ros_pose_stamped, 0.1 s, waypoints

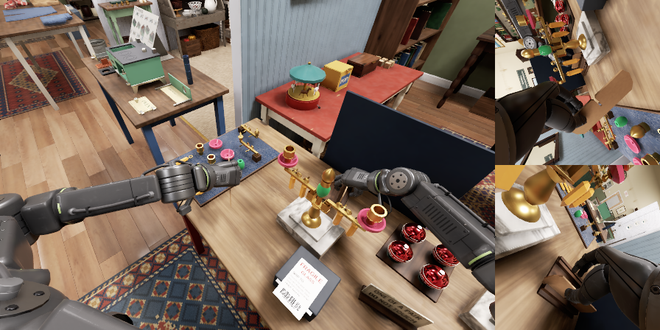R 642 -139 80, 30 -1 -95, 34 94 10, 29, tips 13 18 104, 20 60 105, 5 61 105, -8 34 56, -18 33 50. L 512 202 188, 79 26 -55, -26 96 8, 0, tips 13 -32 104, 20 -45 105, 5 -43 105, -9 -36 47, -18 -35 43. Base. Head 18 46. Camera 131 25 651, 66 21 -72, 31 -95 0
right_pose: {position: {x: 0.6415, y: -0.1388, z: 0.0797}, orientation: {x: 0.179, y: 0.972, z: 0.023, w: 0.153}}
right_gripper: {position: 0.0294}
right_thumb: {thumb_x: 0.0127, thumb_y: 0.0183, thumb_z: 0.1042}
right_index: {index_x: 0.0197, index_y: 0.0597, index_z: 0.1051}
right_middle: {middle_x: 0.0051, middle_y: 0.0608, middle_z: 0.1048}
right_ring: {ring_x: -0.0083, ring_y: 0.0338, ring_z: 0.0559}
right_little: {little_x: -0.0179, little_y: 0.0331, little_z: 0.0496}
left_pose: {position: {x: 0.5118, y: 0.2018, z: 0.1884}, orientation: {x: -0.097, y: 0.875, z: 0.100, w: 0.464}}
left_gripper: {position: 0.0000}
left_thumb: {thumb_x: 0.0127, thumb_y: -0.0322, thumb_z: 0.1039}
left_index: {index_x: 0.0198, index_y: -0.0446, index_z: 0.1045}
left_middle: {middle_x: 0.0051, middle_y: -0.0425, middle_z: 0.1051}
left_ring: {ring_x: -0.0089, ring_y: -0.0362, ring_z: 0.0472}
left_little: {little_x: -0.0184, little_y: -0.0353, little_z: 0.0426}
base: {forward: 0.0000, left: 0.0000, turn_left: 0.000}
head: {pan: 0.314, tilt: 0.802}

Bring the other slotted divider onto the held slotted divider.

right_pose: {position: {x: 0.6342, y: -0.1371, z: 0.0574}, orientation: {x: 0.177, y: 0.972, z: 0.024, w: 0.151}}
right_gripper: {position: 0.0211}
right_thumb: {thumb_x: 0.0127, thumb_y: 0.0213, thumb_z: 0.1042}
right_index: {index_x: 0.0197, index_y: 0.0544, index_z: 0.1051}
right_middle: {middle_x: 0.0051, middle_y: 0.0555, middle_z: 0.1048}
right_ring: {ring_x: -0.0089, ring_y: 0.0336, ring_z: 0.0563}
right_little: {little_x: -0.0177, little_y: 0.0331, little_z: 0.0495}
left_pose: {position: {x: 0.5115, y: 0.2016, z: 0.1893}, orientation: {x: -0.097, y: 0.876, z: 0.102, w: 0.461}}
left_thumb: {thumb_x: 0.0124, thumb_y: -0.0432, thumb_z: 0.0999}
left_index: {index_x: 0.0191, index_y: -0.0406, index_z: 0.1034}
left_middle: {middle_x: 0.0046, middle_y: -0.0371, middle_z: 0.1021}
left_ring: {ring_x: -0.0091, ring_y: -0.0364, ring_z: 0.0471}
left_little: {little_x: -0.0181, little_y: -0.0353, little_z: 0.0425}
base: {forward: -0.0002, left: -0.0002, turn_left: 0.000}
head: {pan: 0.310, tilt: 0.803}
